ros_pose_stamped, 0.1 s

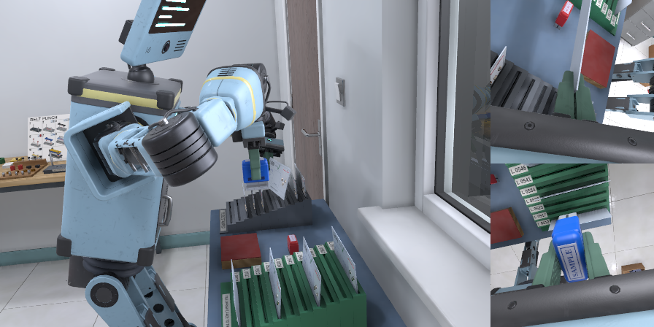R 321 -270 370, 0 2 -100, -1 -100 -2, 26. L 403 266 213, -7 -77 -63, -94 -17 30, 0. Base. Camera 260 -1280 681, 4 96 -27, 99 -6 -8
right_pose: {position: {x: 0.3214, y: -0.2702, z: 0.3699}, orientation: {x: -1.000, y: 0.004, z: 0.000, w: 0.008}}
right_gripper: {position: 0.0262}
left_pose: {position: {x: 0.4028, y: 0.2657, z: 0.2129}, orientation: {x: 0.730, y: -0.531, z: 0.222, w: 0.368}}
left_gripper: {position: 0.0003}
base: {forward: 0.0000, left: 0.0000, turn_left: 0.000}

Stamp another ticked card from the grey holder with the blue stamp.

right_pose: {position: {x: 0.3215, y: -0.2702, z: 0.3698}, orientation: {x: -1.000, y: 0.004, z: 0.000, w: 0.008}}
right_gripper: {position: 0.0002}
left_pose: {position: {x: 0.3820, y: 0.2177, z: 0.2120}, orientation: {x: 0.747, y: -0.473, z: 0.208, w: 0.419}}
base: {forward: -0.0001, left: 0.0000, turn_left: 0.000}
